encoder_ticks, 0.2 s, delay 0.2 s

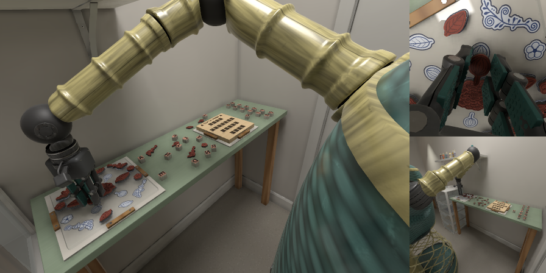R joints 119 7 59 98 -64 -63 -61, 675 151 66, 2 -3 -100, 67 74 -1, 24. Torso joints 503. Base. Camera 158 164 453, 64 -58 -51, -70 -71 -8
3404,2126,2715,3167,1325,1328,1356,24,503,0,0,2048

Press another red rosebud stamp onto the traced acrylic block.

3403,2125,2716,3168,1322,1331,1350,0,503,0,0,2048
